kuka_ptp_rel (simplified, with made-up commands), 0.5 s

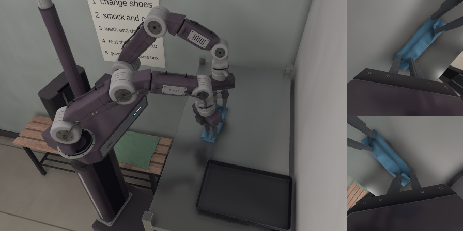R joints -30 48 56 7 67 -38, 505 102 31, 8 17 -98, 91 -41 0, 28. L joints 14 30 90 12 57 -74, 485 244 32, 11 -16 -98, -81 -58 0, 28. Torso joints 935. Camera 791 -624 946, -37 59 -72, 88 47 -6

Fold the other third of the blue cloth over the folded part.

R: PTP_REL {A1 0.03, A2 0.29, A3 -0.09, A4 0.02, A5 -0.19, A6 -0.05}
L: PTP_REL {A1 0.08, A2 0.29, A3 0.11, A4 0.06, A5 -0.38, A6 -0.18}
